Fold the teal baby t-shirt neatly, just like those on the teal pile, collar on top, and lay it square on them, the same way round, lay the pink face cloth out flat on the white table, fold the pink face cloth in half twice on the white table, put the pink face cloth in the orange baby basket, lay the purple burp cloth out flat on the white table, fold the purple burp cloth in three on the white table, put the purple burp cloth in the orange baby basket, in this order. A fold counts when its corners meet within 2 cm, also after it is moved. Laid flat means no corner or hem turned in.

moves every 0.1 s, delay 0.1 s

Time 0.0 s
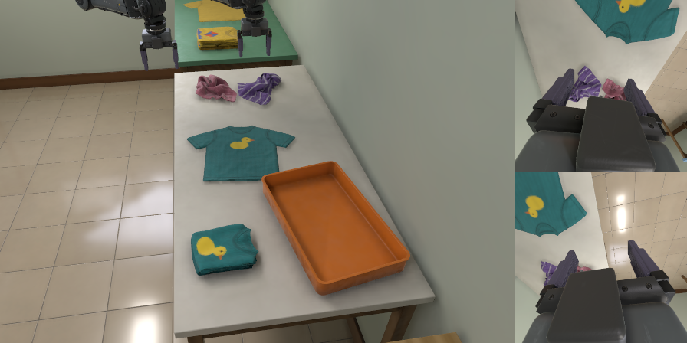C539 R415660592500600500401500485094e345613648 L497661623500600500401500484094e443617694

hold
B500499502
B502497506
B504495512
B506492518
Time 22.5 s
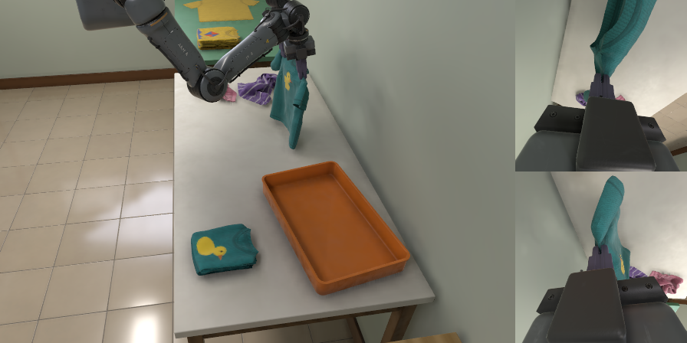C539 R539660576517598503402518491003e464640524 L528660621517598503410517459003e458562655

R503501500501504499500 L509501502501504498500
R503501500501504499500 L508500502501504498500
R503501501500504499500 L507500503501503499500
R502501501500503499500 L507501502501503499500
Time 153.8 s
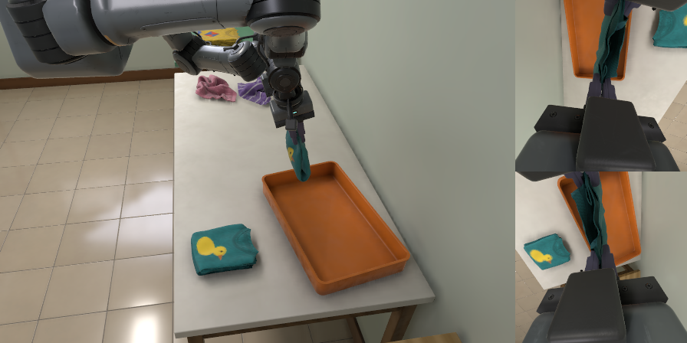C539 R527650467523595520596474514009e508541392 L523650494528595486404526487007e454626548

hold
hold
hold
hold
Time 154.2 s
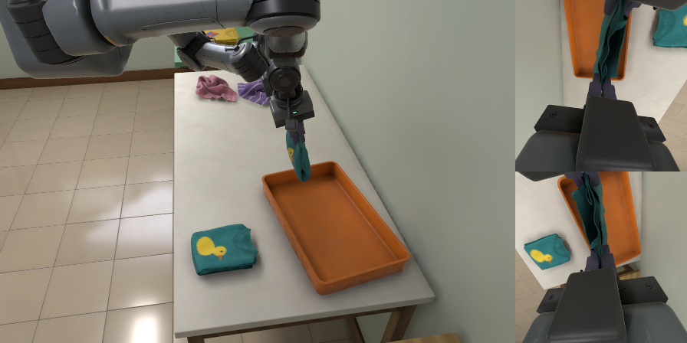C539 R527650467523595520596474514009e508540392 L523650494528595486404526487007e454626548

hold
hold
hold
B500500495
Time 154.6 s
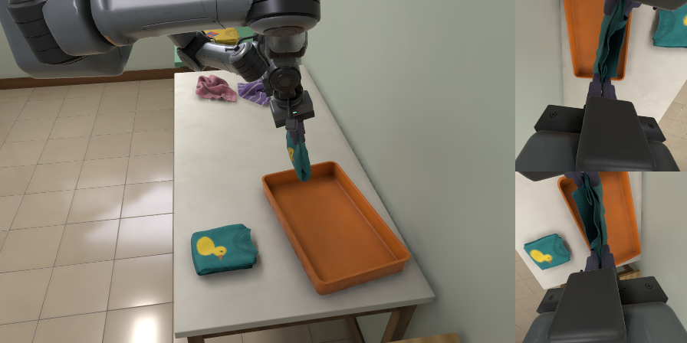C539 R527650467523595520596474514009e508540392 L523650494528595486404526487007e454626548

B500500482
B500500464
B500500450
B500500442
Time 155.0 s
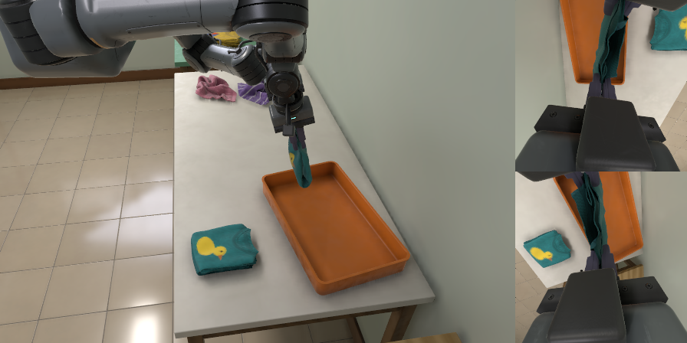C539 R527650458524595519596474506009e504540387 L525650485527595484404526494007e459626546

B500500440
B500500447
B500500460
B500500478
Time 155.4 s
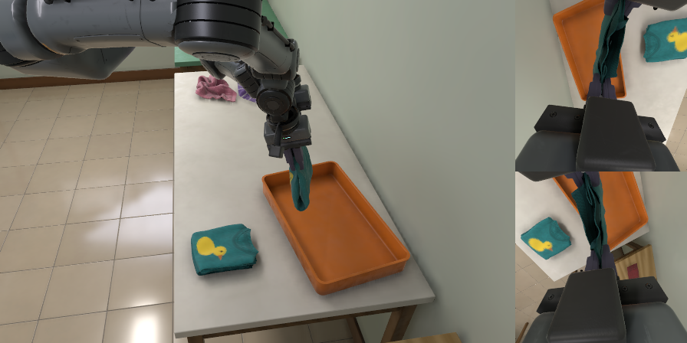C539 R524650438527595514596474490009e489540371 L527650465524595480404526510007e472626536

hold
hold
hold
hold
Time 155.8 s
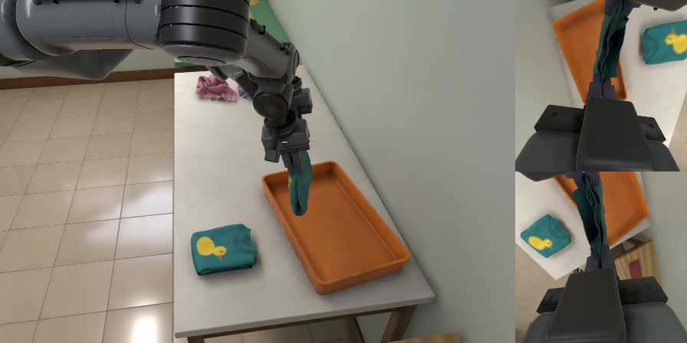C539 R523650436527595514596474488009e485540368 L527650463523595480404526513007e475626533

hold
R495502500500499501500 L493502500500499501500e494503502
R489505500500497501500 L485505500500497501500e488507504
R485507499500496502500 L480507500500496502500e485508506
R484507499500496502500 L478507499500496502500e485507507
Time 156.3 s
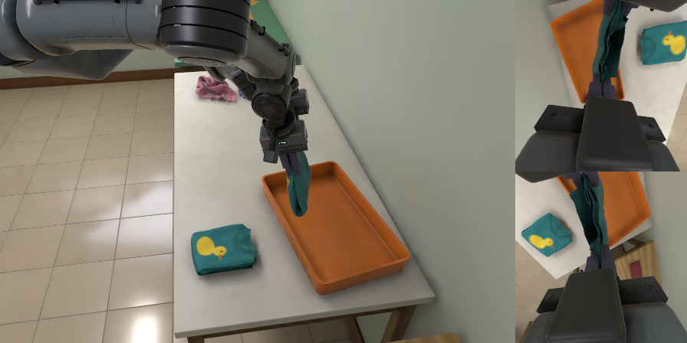C539 R521651436526595514596475490009e485541368 L524651462523595480404525510007e472627534

R482507499500495502500 L476507499500495502500e482508508
R479509499500494503500 L472509499500494502500e479509509
R476511499500494503500 L468511499500493503500e481507510
R473512499501493504500e497513490 L465512499500493504500e488502512
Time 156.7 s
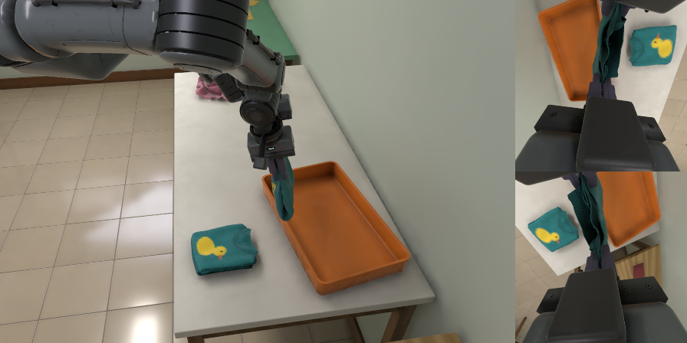C539 R513655435522596516598478498009e485542366 L513655462521596482403522503007e465631538

R470514498501491504500e495519486 L462514498500492504500
R467515497500490504500e495518488 L460516497500490504500
R464517496500491505500e495518489 L458517496499491505500
R463518495500493505500e493524486 L459518495499493505500
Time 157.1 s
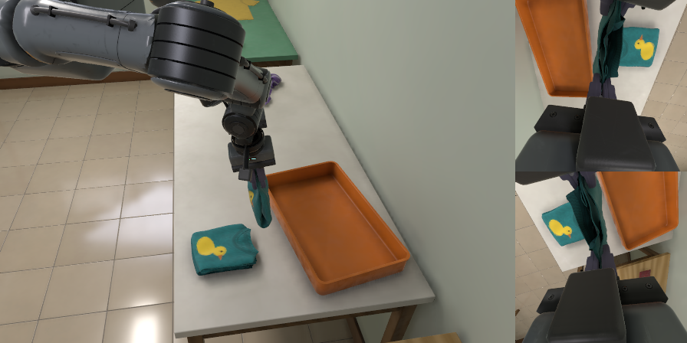C539 R500661434515597519598483510009e483549361 L496661461519597484402517490007e462631543

R461519494499496505500e494524489 L458519493500496505500
R459520493499498505500e494522492 L457520493500499505500
R460520493499499504500e490529489 L459519493499500505500
R462520493499500504500 L462519493499500505500
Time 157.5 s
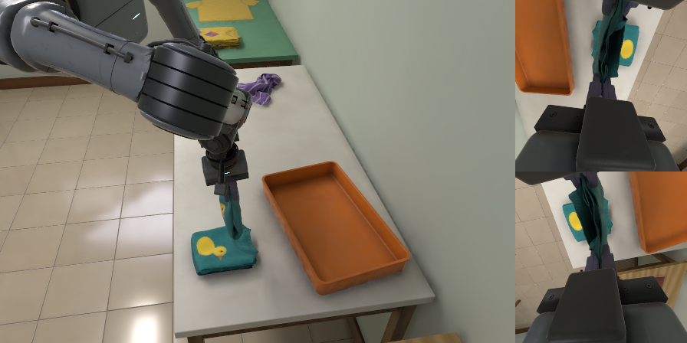C539 R483669432506598519598490517009e480559357 L478669458513598485402510483007e456632545

R467519494499500504500e491524492 L468519494499500505500
R473518495499500504500e488526490 L475518495499500504500
R480517496499500504500e489524493 L481517497499500504500
R486516497500500504500e495514498 L486515497499500503500e466506495
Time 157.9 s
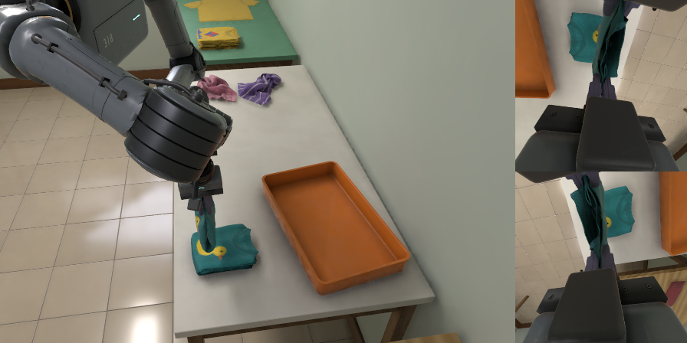C539 R468678429501598518598496517009e475572352 L463678456506598484402503483007e446635543

R491514498500500503500e498509501 L491514498500500503500e465504496
R493512499499500502500 L493512499500500502500e468502495
R494510499499500502500 L494511499499500502500e473500492
R495509499500500502500 L496509499e477501492
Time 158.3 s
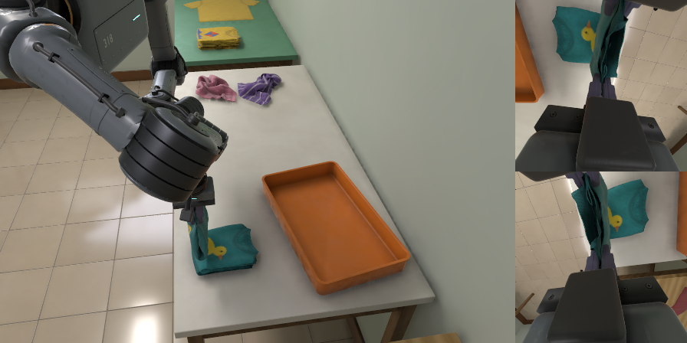C539 R463684428496599517598501517009e473577352 L458684455502599483401499483007e431637541

R497508499 L497508499e481500494
R499507500500500501500e495509498 L498507500500500501500
R499506500e493511497 L499506500
R499505500500500501500e494509497 L499505500500499501500
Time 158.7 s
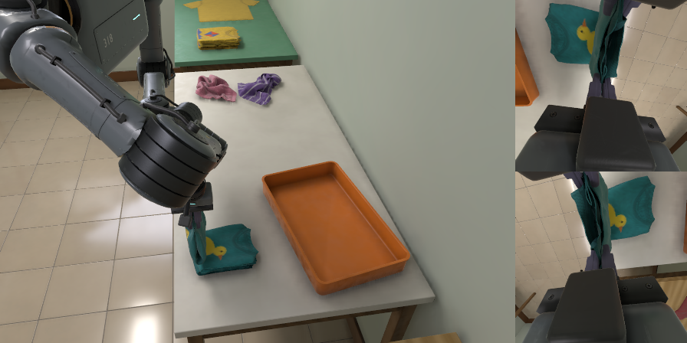C539 R462688428495598517598502517009e472580352 L457688455500598482401497483007e422638538

R500502500500500501500e497505500
hold
R500500500 L501500500
hold
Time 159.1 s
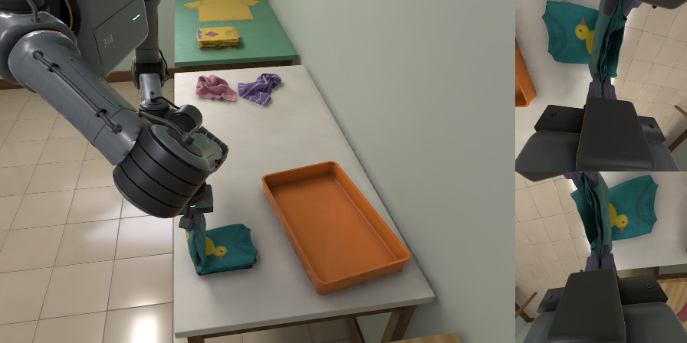C539 R461689428494598517598504517009e470583351 L457689455500598482402497482007e419637536

hold
hold
hold
hold
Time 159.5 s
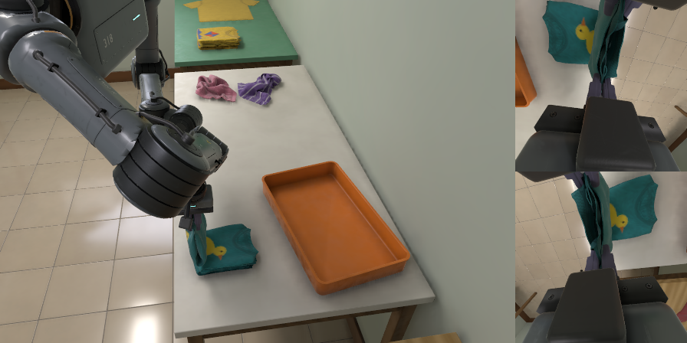C539 R461689428494598517598504517009e470583351 L457689455500598482402497482007e419637536

hold
hold
hold
hold
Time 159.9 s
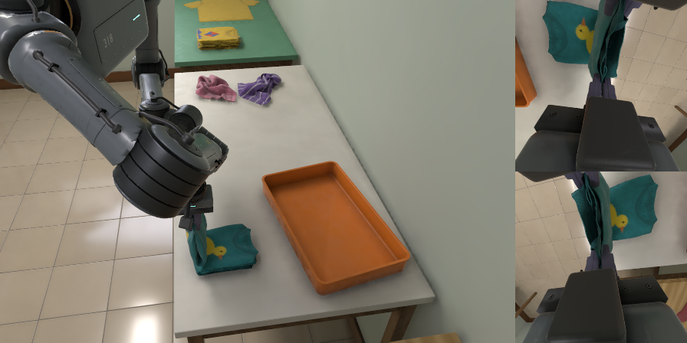C539 R461689428494598517598504517009e470583351 L457689455500598482402497482007e419637536

hold
hold
Le494498504
Le491497508
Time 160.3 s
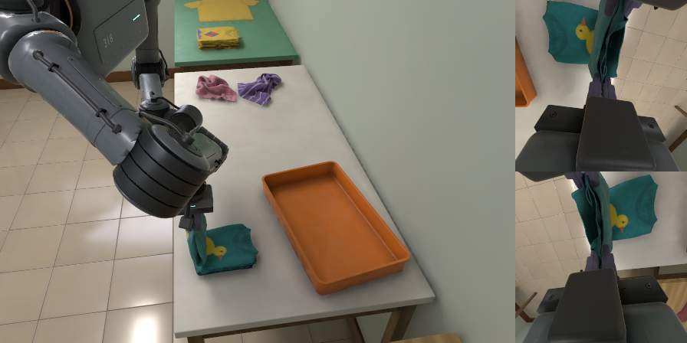C539 R461689428494598517598504517009e470583351 L457689455500598482402497482007e419637536

Le490497509
Le490497508
hold
Le491497505
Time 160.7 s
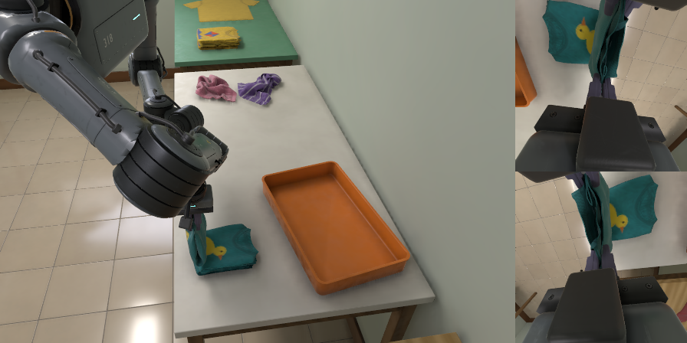C539 R461689428494598517598504517009e470583351 L457689455500598483402497482007e415636540

hold
Le491498504
hold
Le491498500
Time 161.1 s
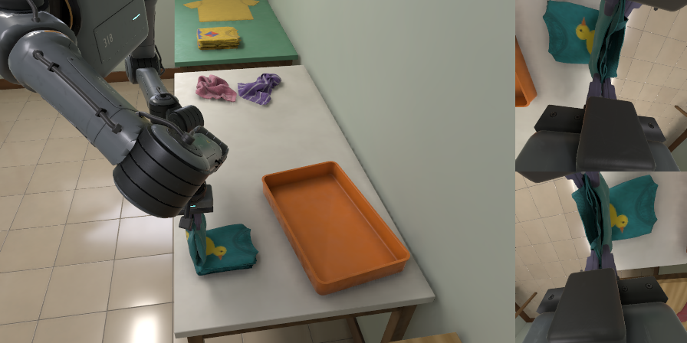C539 R461689428494598517598504517009e470583352 L457689454500598483402497482007e413635542

hold
hold
Le494499496
hold
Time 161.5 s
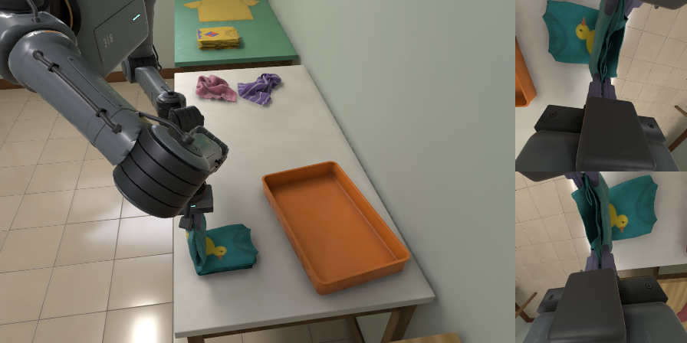C539 R461689428494598517598503517009e470583351 L457689455500598483402497482007e411635542

Le495500493
hold
Le497502490
R500500500
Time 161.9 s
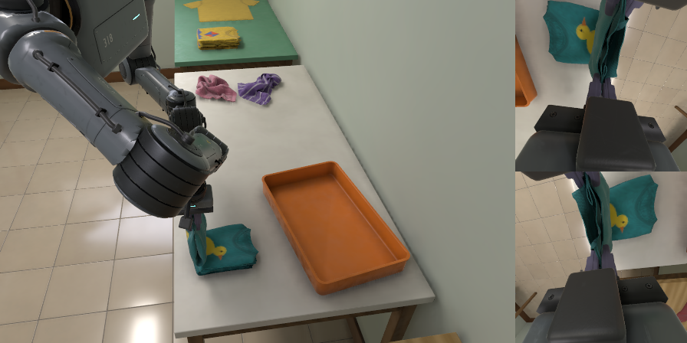C539 R461689428494598517598503517009e470583352 L457689455500598482402497482007e410635541

Le499502488
Le500502485
Le501502486
R500501500 L500501500
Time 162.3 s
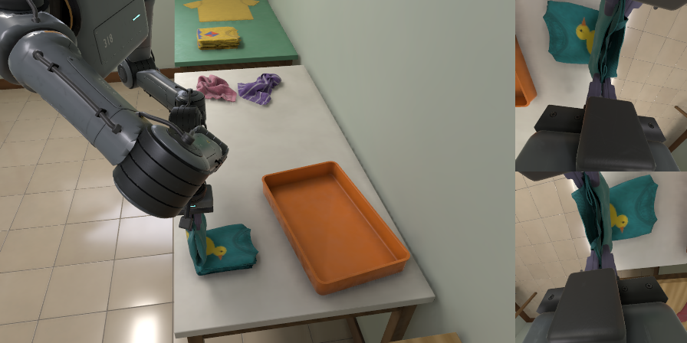C539 R461689428494598517598503517009e470583351 L457689455500598482402497482007e410636536

R500502500 L499503500
R499503500 L499504500500501501500
R499504500 L500504500
R500504500500500501500 L500504500500500501500
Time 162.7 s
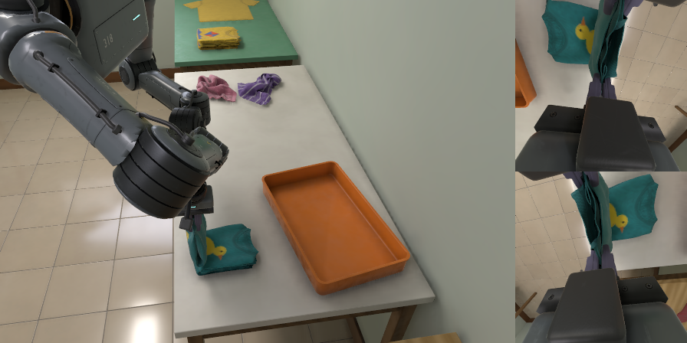C539 R461690428494598517598504517009e470583352 L457690455500598482402496483007e412636535

R501504500 L500504501
R501505500 L500504500
R500506500499500501500 L500505500500500501500
R500506500 L500506500
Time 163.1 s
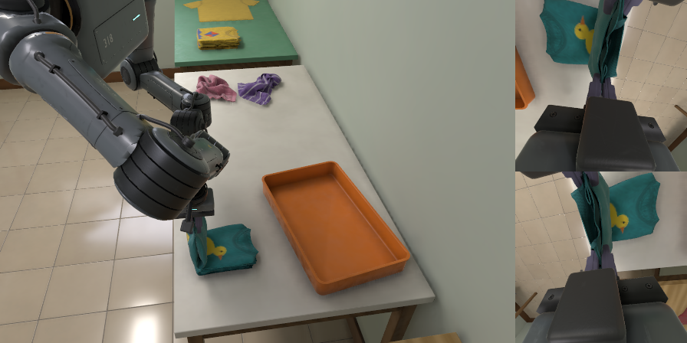C539 R462692428493598517598504517009e470584352 L457692455499598483402496483007e413637536

R501506500500500501500 L501506500499500501500
R504505501 L504506500499500501500
R508505502500500502500 L508506501500500502500
R513506502 L514506502500500502500
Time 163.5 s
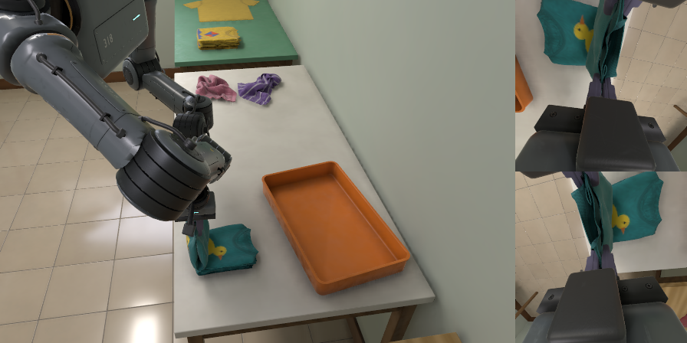C539 R462695428492598516598505517009e470586353 L458695455498598482402494483007e414637536

R518506503499500502500 L518506503
R520506504499500502500 L519506504500500502500
R519507504500500502500 L519507504500500503500
R516510502500500503500 L516510502499500503500e508502484
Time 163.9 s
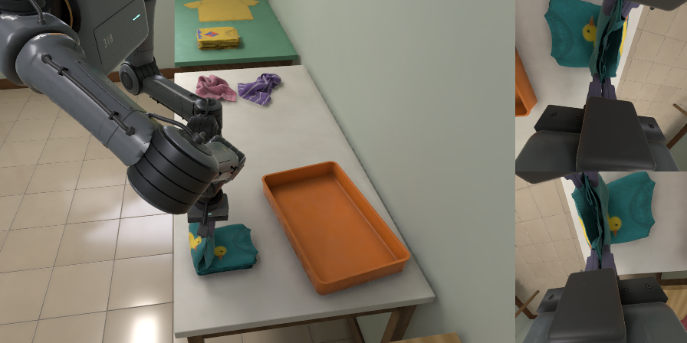C539 R470697430489598516598508517009e473587357 L465697456495598482402492483007e413637529

R516512503499500504500 L516512503499500503500e513502489
R516513504499500503500 L516513504500500503500e511502489
R514513502500500503500 L514514502500500504500e511502489
R511513501499500505500 L511513501499499505500e511501486
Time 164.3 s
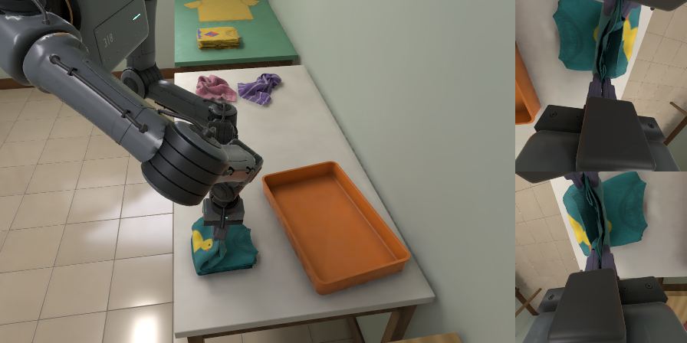C539 R477703431484598515598513517009e476589363 L472703457491598481402487483007e417638523

R510511501499500506500 L511511502499499505500e510501483
R508510502499500506500 L509510503499500506500e509500481
R507509501499500506500 L506509501499500506500e510499480
R506508501499500505500 L505508501499500506500e510499483
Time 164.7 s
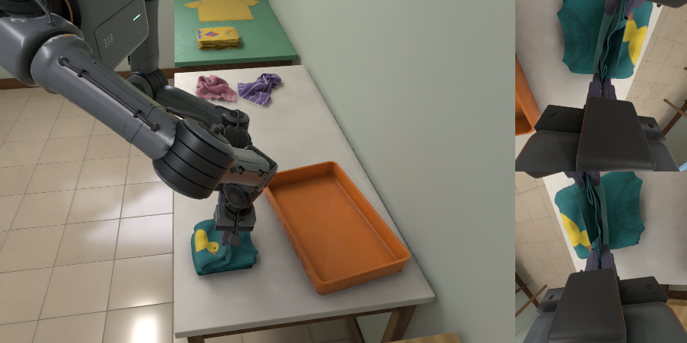C539 R481708432476596514596521517009e478591370 L477708458483596479404479483007e422638516

R505507501499500505500 L505507502499500505500
R504506501499500505500 L504505500499500504500
R503505500499500504500 L503505500500500504500
R502504500499500503500 L503505500500500504500
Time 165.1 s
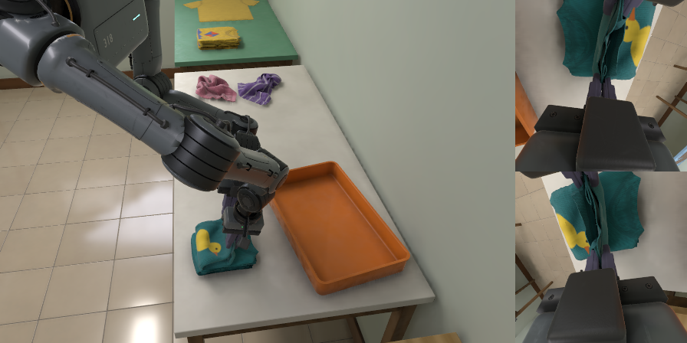C539 R484711432468594513594529516009e480594378 L479711459475594478406471483007e427638509

R502504500499500503500 L502504500500500503500
R502503501499500503500 L501503501500500503500
R502503500 L501503501
R501502500500499502500 L502502500499500501500e507500501
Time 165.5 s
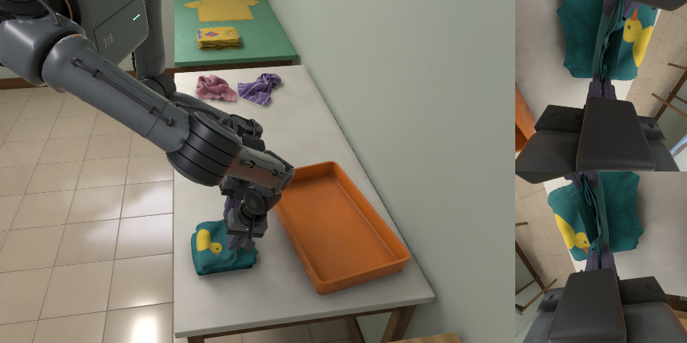C539 R485713432465593511593533516009e480595381 L480713459471593478407467483007e430637507

L500501500
R500500500500500500500
hold
hold
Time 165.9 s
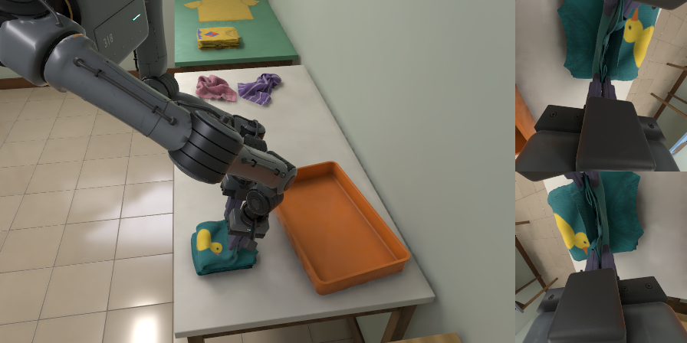C539 R485713432464592511592534517009e480596382 L480713459470593477407466484007e431638507

hold
R502503500500500502500 L502502501500500502500
R504505500499500503500 L504504501500500503500
R504505502499500503500 L505505500500500503500
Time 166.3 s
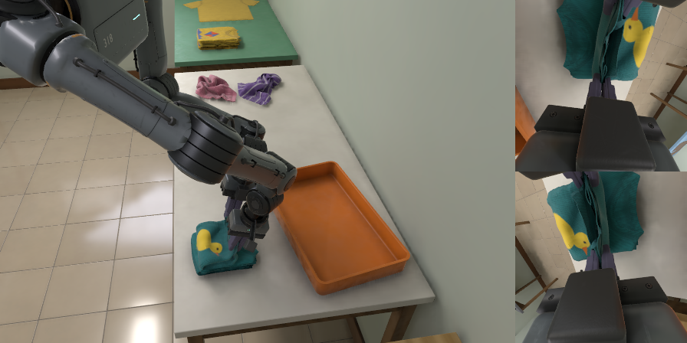C539 R485714432463592511592535516009e480596383 L480714459469592477408465484007e432637507

R503504502499500503500 L503505501499500503500
R502504500 L503504501499500503500
R503504500500500502500 L503504501500500503500
R503503500500500503500 L503503500500500503500
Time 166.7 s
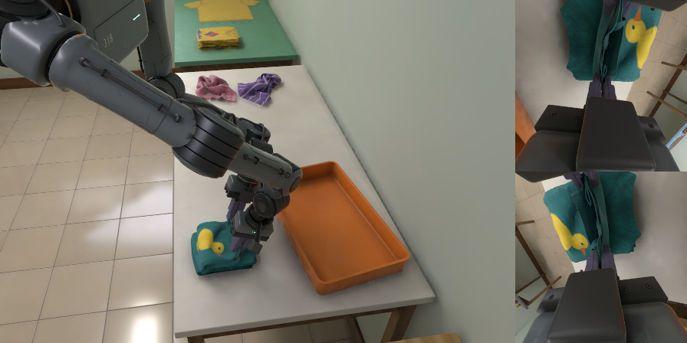C539 R487716433460591510591539516009e480598388 L482716459465591476409461484007e437637506

R502502501499500503500 L502502501
R502502501499500503500 L501502500499500502500
R501501501500500503500 L501502500499500503500e512499500
Le510499501
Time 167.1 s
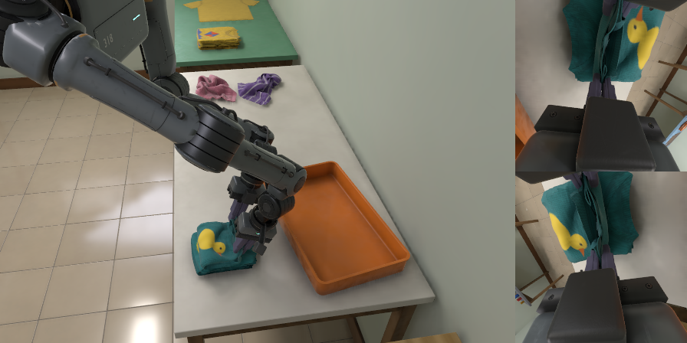C539 R488717433456589510589543516009e480599394 L483717459462589476411458484007e440637505

hold
hold
hold
hold
